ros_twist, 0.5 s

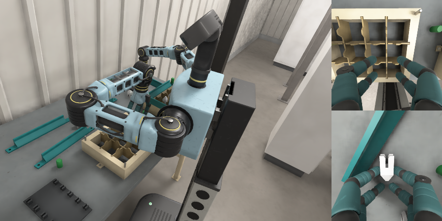R 485 -577 18, 0 0 -100, -36 93 0, 19, tips 19 -17 131, 19 18 131, -19 11 129, -19 -12 129. L 278 -55 150, 0 0 -100, -24 -97 0, 38, tips 19 27 131, 19 -27 131, -19 -27 131, -19 27 131. Base. Camera -6 696 760, 17 -80 -57, -93 -32 17

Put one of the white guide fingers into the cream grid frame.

right_twist: {linear: {x: 0.018, y: 0.067, z: 0.006}, angular: {x: 0.00, y: 0.00, z: 0.00}}
right_gripper: {position: 0.004}
right_thumb: {thumb_x: 0.000, thumb_y: 0.003, thumb_z: -0.002}
right_index: {index_x: 0.000, index_y: -0.003, index_z: -0.002}
right_middle: {middle_x: 0.000, middle_y: -0.006, middle_z: -0.003}
right_ring: {ring_x: 0.000, ring_y: 0.007, ring_z: -0.004}
left_twist: {linear: {x: 0.000, y: 0.000, z: 0.000}, angular: {x: 0.00, y: 0.00, z: 0.00}}
left_gripper: {position: 0.038}
left_thumb: {thumb_x: 0.000, thumb_y: 0.000, thumb_z: 0.000}
left_index: {index_x: 0.000, index_y: 0.000, index_z: 0.000}
left_middle: {middle_x: 0.000, middle_y: 0.000, middle_z: 0.000}
left_ring: {ring_x: 0.000, ring_y: 0.000, ring_z: 0.000}
cmd_vel: {linear: {x: 0.000, y: 0.000}, angular: {z: 0.000}}
